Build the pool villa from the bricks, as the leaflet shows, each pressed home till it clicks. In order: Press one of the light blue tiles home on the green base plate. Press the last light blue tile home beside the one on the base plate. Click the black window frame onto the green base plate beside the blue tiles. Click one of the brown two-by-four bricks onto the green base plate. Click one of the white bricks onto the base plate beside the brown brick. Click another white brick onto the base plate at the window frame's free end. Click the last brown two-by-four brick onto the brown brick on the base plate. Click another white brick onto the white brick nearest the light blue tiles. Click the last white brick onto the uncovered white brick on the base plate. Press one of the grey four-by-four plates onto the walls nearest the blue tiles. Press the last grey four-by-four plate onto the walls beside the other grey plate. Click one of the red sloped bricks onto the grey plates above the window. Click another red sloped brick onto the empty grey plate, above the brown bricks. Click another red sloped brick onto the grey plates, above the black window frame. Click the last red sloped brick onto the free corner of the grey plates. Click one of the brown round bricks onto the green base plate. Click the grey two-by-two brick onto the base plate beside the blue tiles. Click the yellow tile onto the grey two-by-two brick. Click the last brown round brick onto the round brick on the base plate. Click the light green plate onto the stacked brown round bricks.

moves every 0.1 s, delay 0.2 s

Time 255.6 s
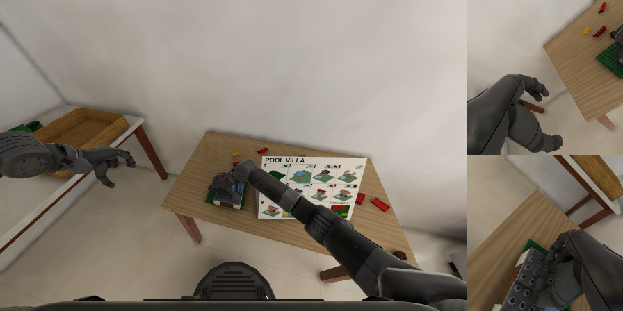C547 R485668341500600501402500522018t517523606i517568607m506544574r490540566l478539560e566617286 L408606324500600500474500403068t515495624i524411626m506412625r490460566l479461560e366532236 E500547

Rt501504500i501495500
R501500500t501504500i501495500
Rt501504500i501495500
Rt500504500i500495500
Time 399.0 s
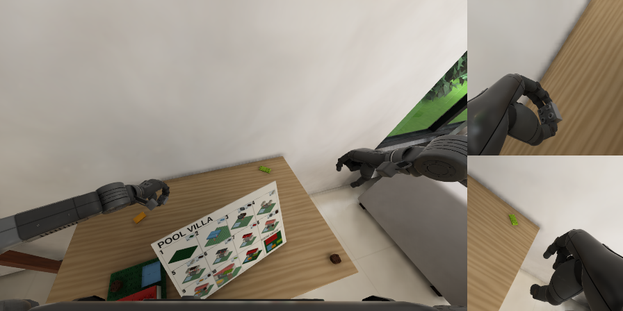C547 R592607323499600500474500597032t515515625i515579626m506544575r490540566l478539559e634533234 L425652326500600500474500404026t515474624i524433625m506433625r490458556l478458551e366575251 E500547

B500499562
B500499559
B500499550
B500499534
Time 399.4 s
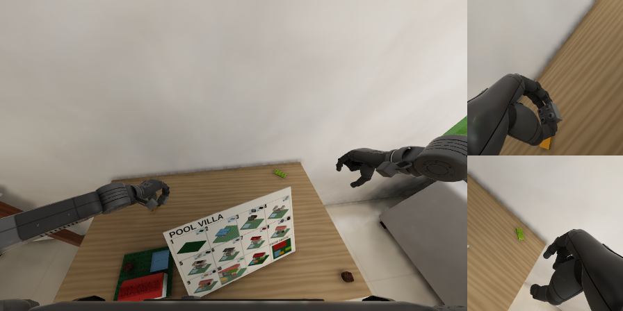C547 R592607323499600500474500597032t515515625i515579626m506544575r490540566l478539559e634533234 L425652326500600500474500403026t515474624i524433625m506433625r490458556l478458551e366575251 E500547

B500499515
hold
hold
hold
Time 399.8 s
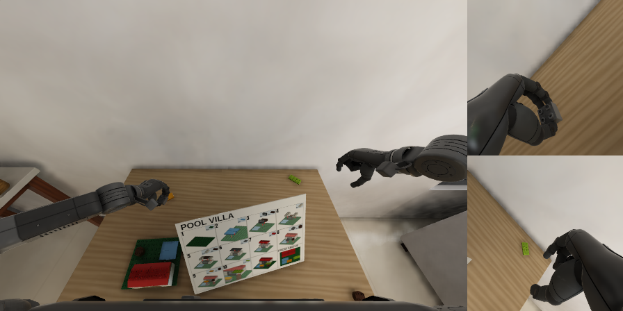C547 R592607323500600500474500597032t515515625i515579626m506544575r490540566l478539559e634533234 L425652326500600500474500404026t515474624i524433625m506433625r490458556l478458551e366575251 E500547

hold
L499494494500499500500
L499491485500497500500
L498502470500493500500
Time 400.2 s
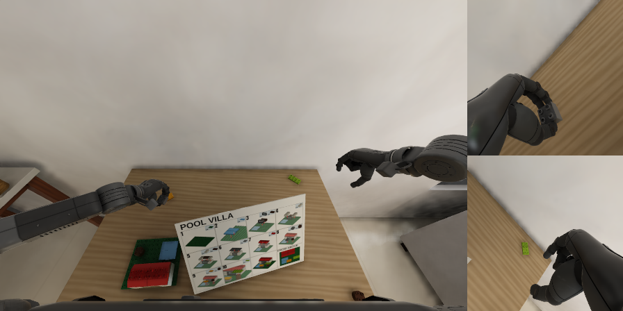C547 R592607323500600500474500597032t515515625i515579626m506544575r490540566l478539559e634533234 L425652326500600500474500403026t515474624i524433625m506433625r490458556l478458551e366575251 E500547

L498517458500490500500
L497525450499488500500
L497526450499488500500
L497527452500489500500
